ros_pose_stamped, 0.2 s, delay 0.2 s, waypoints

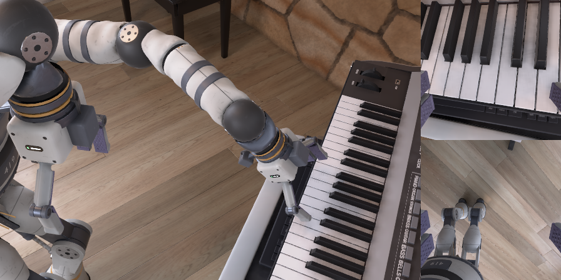R 360 -187 392, 0 0 -100, 0 -100 0, 120. L 695 43 161, 60 10 -79, -11 -97 -21, 120. Camera 591 -496 848, -12 67 -73, 99 17 0
right_pose: {position: {x: 0.3603, y: -0.1867, z: 0.3915}, orientation: {x: -1.000, y: 0.000, z: 0.000, w: 0.001}}
right_gripper: {position: 0.1200}
left_pose: {position: {x: 0.6951, y: 0.0429, z: 0.1609}, orientation: {x: -0.942, y: 0.085, z: -0.313, w: 0.083}}
left_gripper: {position: 0.1200}

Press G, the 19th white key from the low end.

right_pose: {position: {x: 0.3604, y: -0.1870, z: 0.3914}, orientation: {x: -1.000, y: 0.000, z: -0.001, w: 0.001}}
left_pose: {position: {x: 0.6851, y: 0.0057, z: 0.1602}, orientation: {x: -0.942, y: 0.085, z: -0.313, w: 0.084}}
